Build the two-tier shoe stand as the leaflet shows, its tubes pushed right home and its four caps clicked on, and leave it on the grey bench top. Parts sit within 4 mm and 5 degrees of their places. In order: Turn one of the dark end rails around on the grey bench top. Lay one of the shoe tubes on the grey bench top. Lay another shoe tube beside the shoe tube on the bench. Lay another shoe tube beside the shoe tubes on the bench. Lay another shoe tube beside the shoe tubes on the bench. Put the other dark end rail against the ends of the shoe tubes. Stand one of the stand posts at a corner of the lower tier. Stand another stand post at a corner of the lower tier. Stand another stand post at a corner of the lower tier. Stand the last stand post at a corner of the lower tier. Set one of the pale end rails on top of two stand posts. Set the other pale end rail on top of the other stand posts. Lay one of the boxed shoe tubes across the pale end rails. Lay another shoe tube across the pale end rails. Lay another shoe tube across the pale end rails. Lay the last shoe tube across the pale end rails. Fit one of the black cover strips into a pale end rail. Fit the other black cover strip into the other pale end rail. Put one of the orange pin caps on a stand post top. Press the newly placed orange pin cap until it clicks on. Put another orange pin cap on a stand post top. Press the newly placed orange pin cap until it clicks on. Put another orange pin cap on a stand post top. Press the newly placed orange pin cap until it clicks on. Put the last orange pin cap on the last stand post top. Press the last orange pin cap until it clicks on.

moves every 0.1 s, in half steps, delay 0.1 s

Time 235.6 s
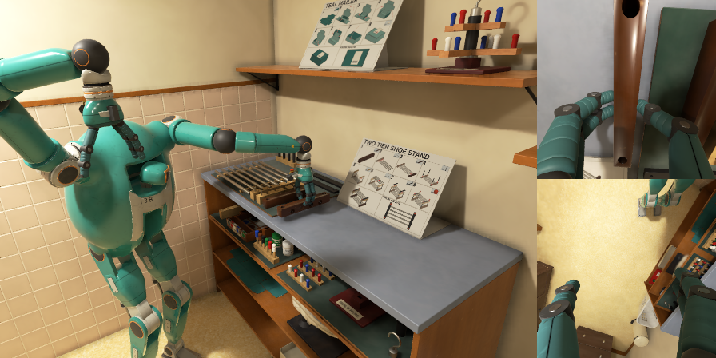C521 R399559440500600500550500587126t500425646i512574647m488574647e327518453 L525647567501600500448500585026t500520645i512478646m488478646e452578551

hold
L490506513502500500500
L482512526
L480518528
L485520520
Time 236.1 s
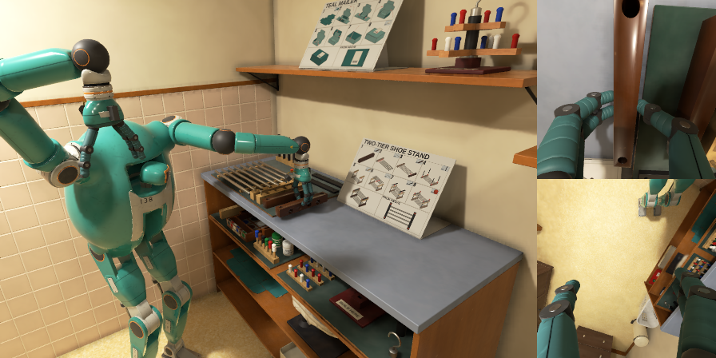C521 R399559440500600500550500587126t500425646i512574647m488574647e327518453 L523649571501600501447500585026t500520645i512478646m488478646e451578550

L491522511
L497522506
L500514502
hold
hold
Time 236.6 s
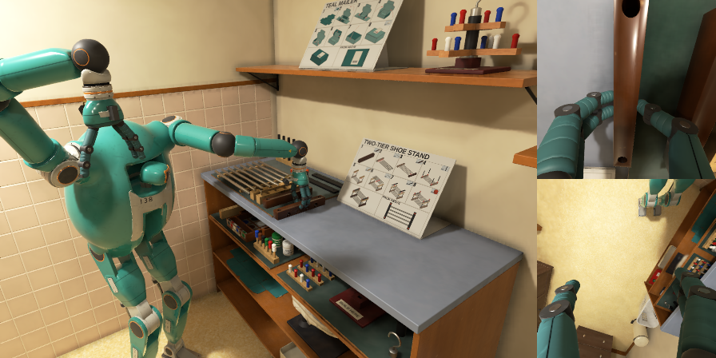C521 R398559440500600500550500587126t500425646i512574647m488574647e327518453 L521654573501600501448500585025t500520645i512478646m488478646e451580550

Lt500479491i500519494m500519494
Lt500493497i500507498m500507498
Lt500501500i500499500m500499500
Lt500502500i500498500m500498500
L500502500t500502500i500496500m500496500
Lt500503500i500496500m500496500
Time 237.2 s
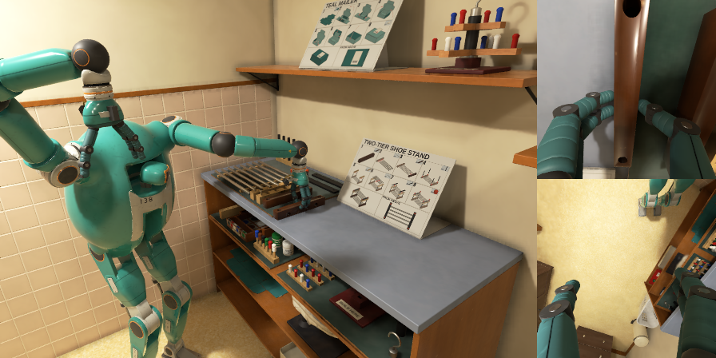C521 R399559440500600500550500587126t500425646i512574647m488574647e327518453 L521654573501600501448500585030t500523645i512476646m488476646e451580550

Lt500503500
Lt500503500
L500496500t500503500
L498476500
L496454503500498500500t500496500i500504500m500504500
